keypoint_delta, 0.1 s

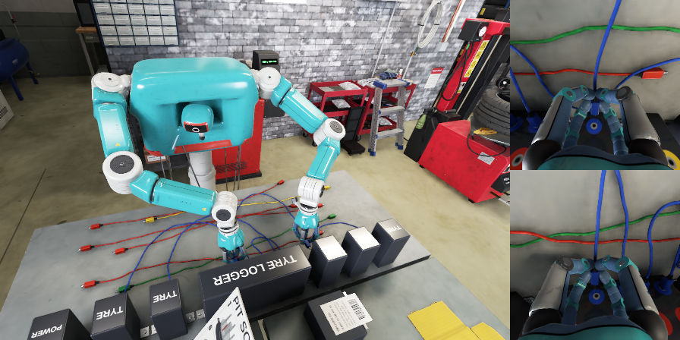R -27 730 494, 14 99 -9, 87 -17 -46, 12, tips 0 -10 120, 9 0 119, 0 15 122, -16 0 122. L 218 731 580, 5 99 -14, 41 11 91, 12, tips 0 10 121, 9 0 120, 0 -15 123, -16 0 123. Base. Camera 1591, 3 60 80, 100 -6 0

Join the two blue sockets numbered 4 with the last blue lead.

R501500497510498495490502506t500507496i488500493m500481490r520500489 L501500497495499490505502512t500495497i491500495m500514493r515500493 B500500500
